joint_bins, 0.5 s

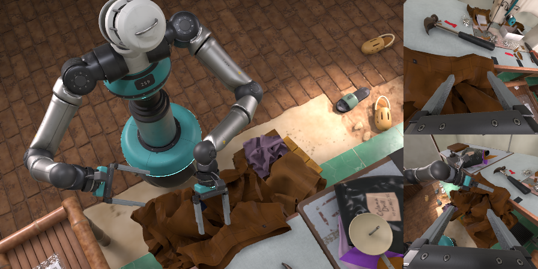R joints 36 52 -5 116 -82 82 -6, 415 -150 931, 36 75 -55, 79 -56 -24, 80. L joints 65 25 -66 97 33 -67 -106, 578 -8 814, 73 -27 -63, -3 -93 36, 80. Torso joints 67. Camera 898 -113 2144, -41 14 -90, 45 89 -7

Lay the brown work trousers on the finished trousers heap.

128 128 128 128 128 128 128 255 160 118 93 121 137 93 116 255 128
